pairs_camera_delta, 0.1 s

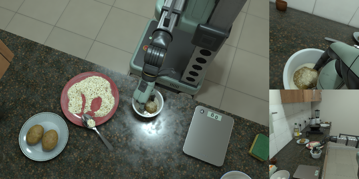R 57 64 1078, 19 49 85, -63 73 -28, 27, tips 15 18 124, 15 74 125, 6 45 65, -10 42 58. Camera 1978, 1 -35 -94

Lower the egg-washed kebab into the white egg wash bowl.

position x=+0 y=+0 z=+0 grip=-15 thumb thumb_x=+0 thumb_y=+5 thumb_z=-1 index index_x=+1 index_y=-4 index_z=+0 middle middle_x=+0 middle_y=+0 middle_z=+1 ring ring_x=+0 ring_y=+0 ring_z=+1
